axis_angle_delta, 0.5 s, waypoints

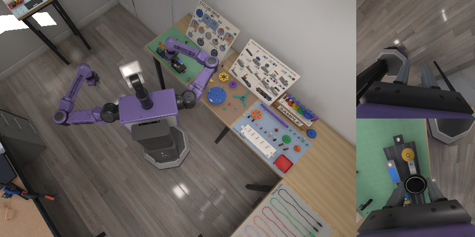R 527 -202 62, 1 0 -100, -53 85 -1, 55. L 389 391 110, 0 0 -100, 98 -19 0, 31. Base. Camera -397 -141 1374, 31 -2 -95, -16 -99 -4

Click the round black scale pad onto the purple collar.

right position: -0.1 -0.1 -0.8; rotation: 0.21 0.78 0.59 0.8; gripper: 4.6
left position: 0.1 0.0 0.0; rotation: -0.03 0.95 0.32 0.2; gripper: 3.2
base: 0.0 0.0 0.0
